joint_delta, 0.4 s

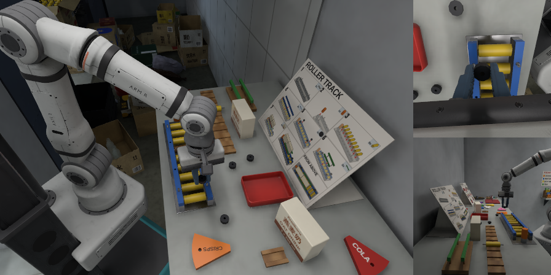R joints 68 -3 124 0 59 -118, 198 -330 109, 1 0 -100, -76 65 -1, 23. Torso joints 360. Base. Camera -152 -588 683, 60 41 -69, 56 -83 -1

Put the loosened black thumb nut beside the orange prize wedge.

R573485533499481872491 B500500500
